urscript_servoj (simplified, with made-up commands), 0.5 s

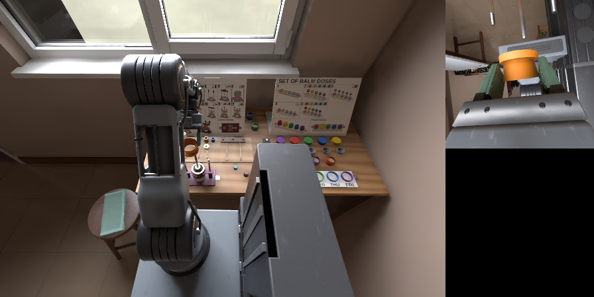R joints 88 33 102 1 90 0, 74 -333 988, -1 70 -71, -100 -2 0, 58. Torso joints 529. Base. Head -89 54. Camera -59 93 1546, 1 -58 -81, -100 -2 0
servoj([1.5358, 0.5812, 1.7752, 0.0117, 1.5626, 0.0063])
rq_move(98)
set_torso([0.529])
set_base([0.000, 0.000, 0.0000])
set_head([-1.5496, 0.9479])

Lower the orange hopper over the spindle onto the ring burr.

servoj([1.5712, 0.5893, 1.7923, -0.0062, 1.5351, -0.0105])
rq_move(119)
set_base([0.000, 0.000, -0.0001])
